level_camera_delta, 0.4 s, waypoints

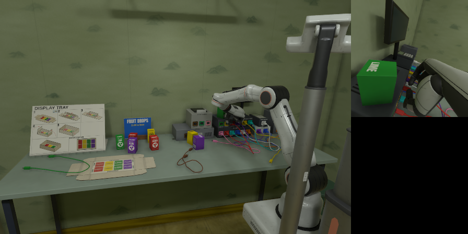R 424 458 1456, 10 90 42, 96 -19 19, 4, tips 22 49 153, 26 84 157, 9 64 89, -14 62 79, -31 60 72. Base. Camera 1391, 0 27 96, 100 -1 0

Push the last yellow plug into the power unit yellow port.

R507473465500502518499t501500501i499501500m499499514r500497509l501497507 B500500500
